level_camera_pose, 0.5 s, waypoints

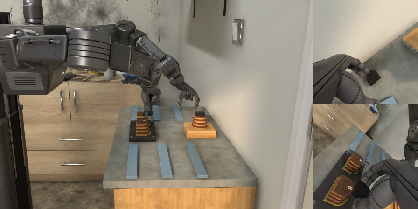R -29 318 1044, 1 100 -1, 11 0 99, 31, tips 13 15 105, 20 59 105, 5 59 105, -9 35 47, -18 35 43. L 144 360 1259, -1 100 0, -98 -1 -17, 55, tips 13 -5 105, 20 -73 106, 5 -73 106, -8 -34 56, -18 -33 50. Base. Camera 423, 0 27 96, 100 -2 0
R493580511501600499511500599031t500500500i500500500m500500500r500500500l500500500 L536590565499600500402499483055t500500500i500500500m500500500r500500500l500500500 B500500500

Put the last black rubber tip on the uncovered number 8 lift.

R486584514500600500496500600017t501513498i499494499m500493498 L549596568500600500402500478055
